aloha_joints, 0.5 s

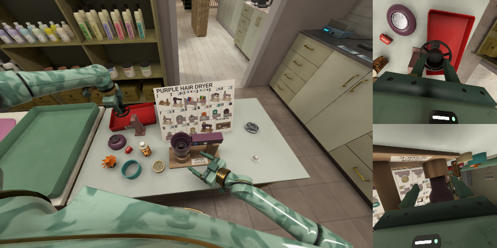R joints 14 34 -62 107 30 -14 1, 346 14 80, 44 82 -36, -88 47 -1, 82. L joints 90 62 -105 82 104 -79 -25, 510 457 174, 12 9 -99, 94 32 15, 43. Torso joints 392. Base. Head 12 52. Camera 121 16 642, 60 13 -79, 21 -98 0
[1.573, 1.088, -1.825, 1.440, 1.823, -1.375, -0.440, 0.39, 0.250, 0.601, -1.090, 1.868, 0.522, -0.237, 0.013, 0.74, 0.392, 0.000, 0.000, 0.000, 0.210, 0.908]

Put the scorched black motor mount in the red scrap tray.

[1.380, 0.968, -1.783, 1.002, 1.835, -1.130, -0.827, 0.30, 0.249, 0.602, -1.090, 1.870, 0.522, -0.237, 0.013, 0.74, 0.392, 0.000, 0.000, 0.000, 0.208, 0.907]
